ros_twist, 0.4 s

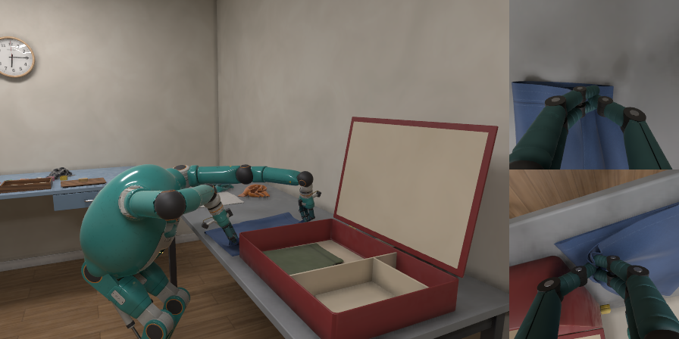R 442 -94 49, 37 27 -89, -41 90 11, 0, tips 0 -6 142, 12 6 144, -12 6 144. L 726 242 43, 6 39 -92, 62 -74 -27, 0, tips 0 0 141, 12 0 144, -12 -1 145. Base. Camera 778 -1497 608, -17 97 -18, 98 18 0

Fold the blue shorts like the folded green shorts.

right_twist: {linear: {x: 0.021, y: -0.036, z: -0.034}, angular: {x: 0.07, y: -0.08, z: -0.04}}
right_gripper: {position: 0.000}
right_thumb: {thumb_x: 0.000, thumb_y: 0.000, thumb_z: 0.000}
right_index: {index_x: 0.000, index_y: 0.000, index_z: 0.000}
right_middle: {middle_x: 0.000, middle_y: 0.000, middle_z: 0.000}
left_twist: {linear: {x: 0.009, y: -0.012, z: -0.011}, angular: {x: 0.05, y: 0.00, z: 0.02}}
left_gripper: {position: 0.000}
left_thumb: {thumb_x: 0.000, thumb_y: 0.009, thumb_z: 0.003}
left_index: {index_x: 0.000, index_y: -0.007, index_z: 0.002}
left_middle: {middle_x: 0.000, middle_y: -0.006, middle_z: 0.003}
cmd_vel: {linear: {x: 0.000, y: 0.000}, angular: {z: 0.000}}
